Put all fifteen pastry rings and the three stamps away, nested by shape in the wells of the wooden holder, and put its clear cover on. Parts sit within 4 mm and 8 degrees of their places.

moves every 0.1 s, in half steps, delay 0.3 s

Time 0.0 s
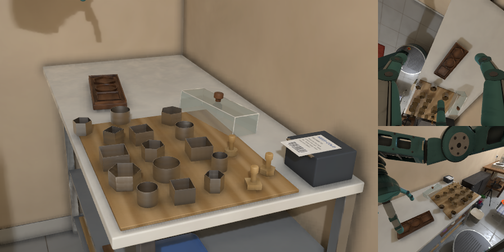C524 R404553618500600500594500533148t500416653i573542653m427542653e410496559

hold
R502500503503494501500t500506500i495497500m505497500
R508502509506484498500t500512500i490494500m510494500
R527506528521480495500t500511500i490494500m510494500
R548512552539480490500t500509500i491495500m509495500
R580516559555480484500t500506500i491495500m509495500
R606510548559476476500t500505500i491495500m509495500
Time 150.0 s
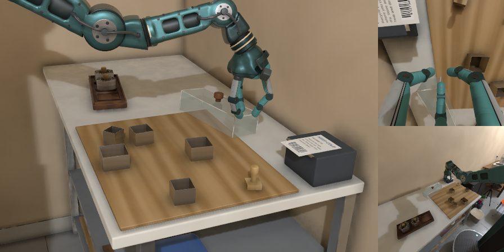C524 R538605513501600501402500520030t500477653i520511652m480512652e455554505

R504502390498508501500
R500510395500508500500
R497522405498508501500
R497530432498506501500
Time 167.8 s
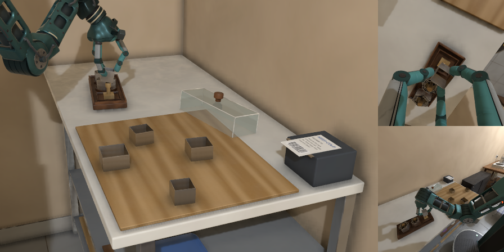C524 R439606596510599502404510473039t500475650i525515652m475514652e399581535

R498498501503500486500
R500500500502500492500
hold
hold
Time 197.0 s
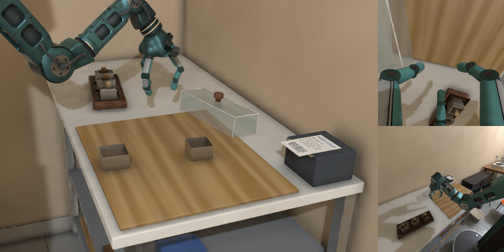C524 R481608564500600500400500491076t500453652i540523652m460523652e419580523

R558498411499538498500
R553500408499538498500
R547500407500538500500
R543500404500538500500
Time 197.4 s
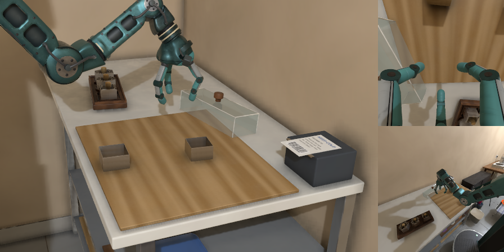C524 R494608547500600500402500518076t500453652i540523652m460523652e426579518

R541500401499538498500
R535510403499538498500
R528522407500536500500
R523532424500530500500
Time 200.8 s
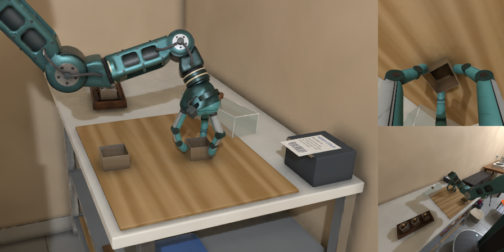C524 R510625507500600500426500567062t500459653i533519652m465520653e434578503

Ri495497499
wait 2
R500498500
R500494500
R500480500
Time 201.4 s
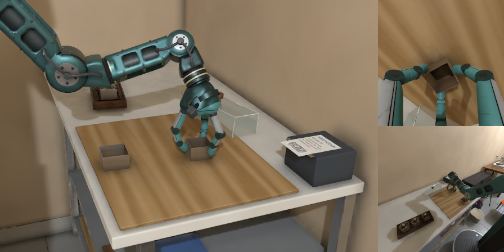C524 R510625507500600500426500567060t500460652i531518651m466520652e434578503

R500466500
R500454500
R498446501
R500452500
R500466500501500502500
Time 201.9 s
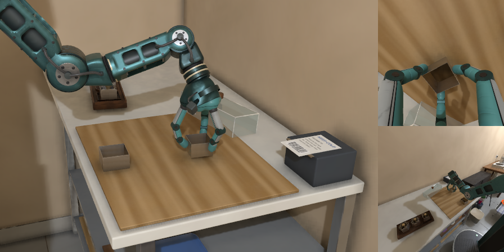C524 R510622507500600500426500568060t500460652i531518651m466520652e434578503

R500482500
hold
hold
hold
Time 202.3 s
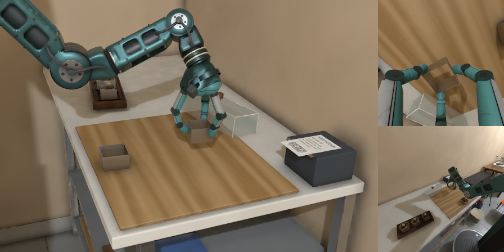C524 R510612507500600500426500568060t500460652i531518651m466520652e436576503

R495484518500492500500
R490468541500484500500
R482464569500472500500
R474472589500466500500
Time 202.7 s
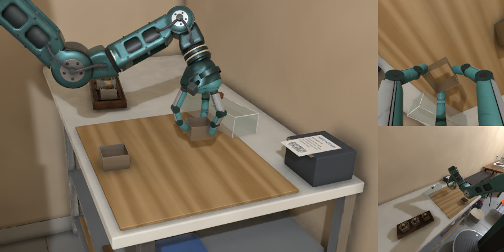C524 R510611508500600500426499567060t500460652i531518651m466520652e436576503

R466484599500462500500
R460492601500460500500i495496499m508494498
R455498597500460500500i495496499m508494498
R452498596500460500500i495496499m508494498
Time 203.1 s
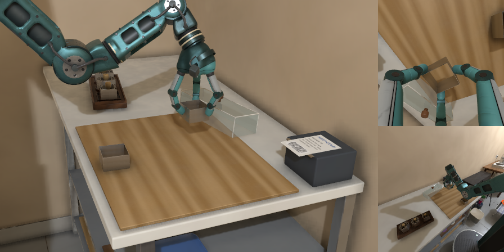C524 R506605523500600500414500551060t500460652i531518651m466520652e435575509

R448500594501460502500i495496499m508494498
R446500591503460501500i495496499m508493498
R441500587502462499500i495496499m508493498
R437500585500462500500i495496499m508493498
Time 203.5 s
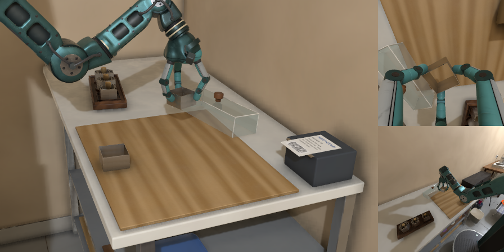C524 R496604543500600499403500524060t500460652i531518652m466520652e430577516

R432500584501460502500i495496499m508493498
R430500578501460502500i495496498m508493498
R426498576501460502500i495496498m508493498
R424498572500462500500i495496498m508493498
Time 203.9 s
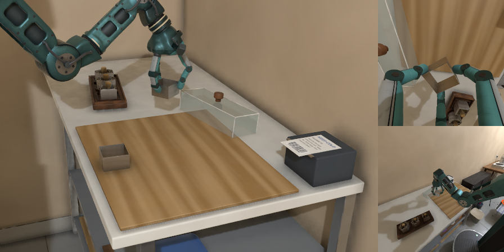C524 R484605561500600499400500496060t500460652i531518652m466520652e423578522

R420498567502462499500i496496499m508493498
R418500564501460502500i496496499m508493498
R414500559501460502500i496496499m508493498
R413500558501462502500i495496499m508493498
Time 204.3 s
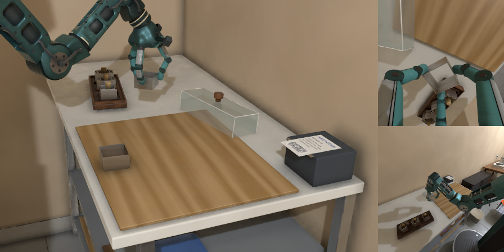C524 R468604577500600499405500468060t500460652i531518652m466520652e416579527

R413500550500462500500i495496499m508493498
R419500544500464500500i495496498m508493498
R434506531501472502500i495496498m508493498
R456512521501482502500i495496498m508493498
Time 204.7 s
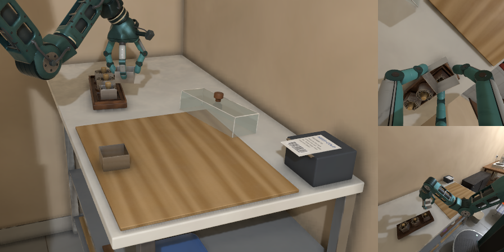C524 R451604589500600500418500443060t500460652i531518652m466520652e408581530

R480510509i496496499m508493498
Ri496496499m508493498
R500502500501500502500i496496499m508493498
Ri496496499m508493498
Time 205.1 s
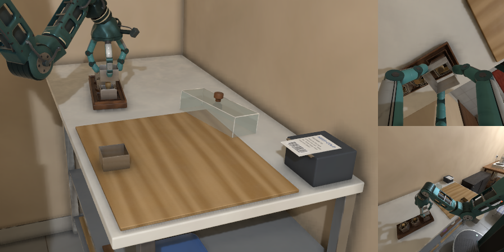C524 R438606595500600500430500429060t500460652i531518652m466520652e403582531

Ri496496499m508493498
Ri496496498m508493498
Ri496496498m507493498
Ri496496499m507493498
R500500500i496496499m507493498
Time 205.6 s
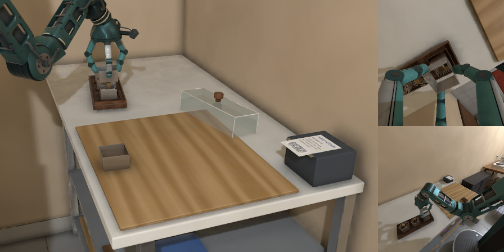C524 R438607596500600500430500429060t500460652i531518652m466519652e402582531

R497514499499498498500i496496499m507493498
R494530499i496496499m507493498
R494538499497498499500i496496499m507493498
R498538501i496496499m507493498
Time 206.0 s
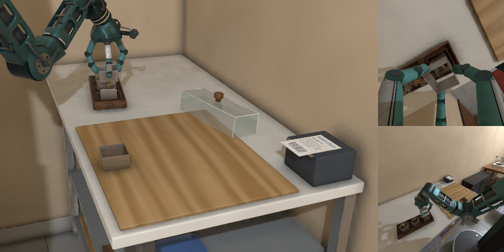C524 R438607596500600500430500429060t500460652i531518652m466520652e402582531

R501538502i496496499m507493498
R500538500i496496499m507493498
R499536498i496496499m507493498
R499532498i496496499m507492498
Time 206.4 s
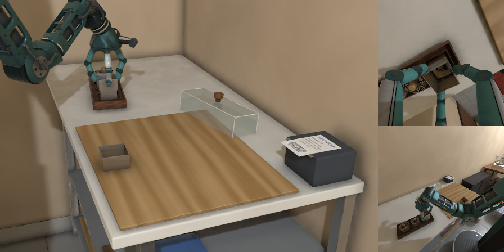C524 R437615596500600499431499428060t500460652i531518652m466520652e401584529

R500520500i496495499m507492498
R500508500i496495499m507492498
R500502500i496495499m507492498
Ri496496499m507492498
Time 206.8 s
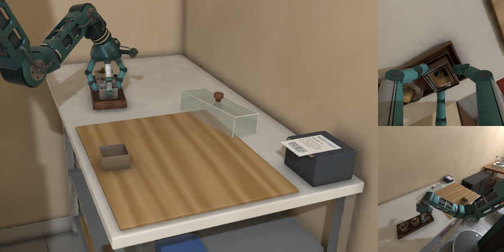C524 R437622596500600499431499428060t500460652i531518652m466520652e400585526

Ri496496499m507492498
Ri496496499m507492498
Rt500506499i497497499m505494499
R500502500t500502500i499499500m502498500
R500504500t500499500i501500500m499500500
R500502500t500499500i501501500m499501500
Rt500498500i502501500m498501500
R500498500t500498500i503501500m498501500
R500492500t500494500i507504500m495503500
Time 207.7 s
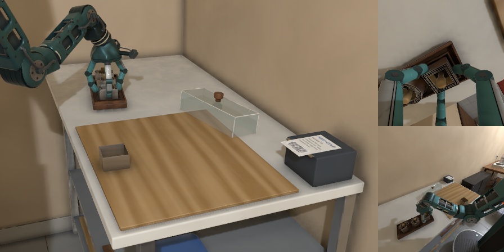C524 R437622596500600499431500428062t500459653i531518652m465520653e400585526

R500474500t500491500i510506500m493504500
R503454498t500493500i509505500
R519438482500510500500
R539434461500522500500m498501500
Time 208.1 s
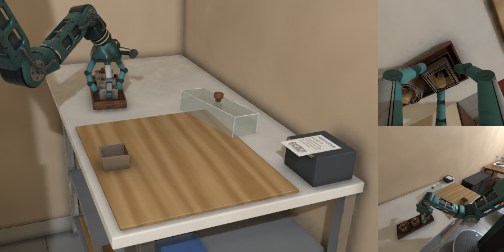C524 R437621595500600499431499428070t500455653i536521652m462522653e400585526

R554454438500532500500
R562478421500536500500
R563496412500538500500
R558500411500538500500
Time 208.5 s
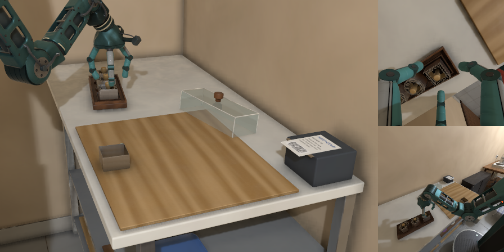C524 R443609590501600499424500435083t500450653i543525652m457525652e402584528

R552500410498538501500
R547500409498538501500
R542500406497538499500
R538500403499538498500
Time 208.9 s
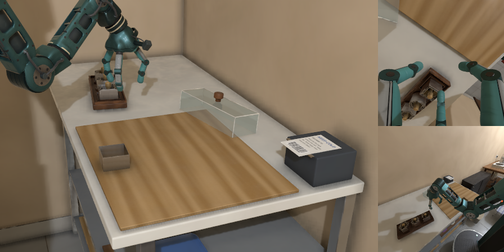C524 R455608572500600500409500458083t500450653i543525652m457525653e406586521

R532500402499536498500
R526500404499536498500
R518500403498538501500
R515500402498538501500
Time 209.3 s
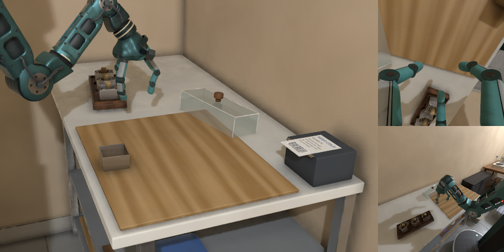C524 R464608552500600500401500484083t500450653i543525652m457525653e407588513

R508502402498538501500
R503500403499538498500
R497500405499538498500
R493500405497538499500
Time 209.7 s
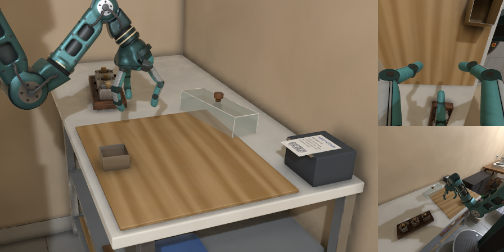C524 R467608532499600500401499511083t500450653i543525652m457525653e407590506

R487500407498538501500
R481504409498538501500
R476514417500536500500
R475526425497532499500
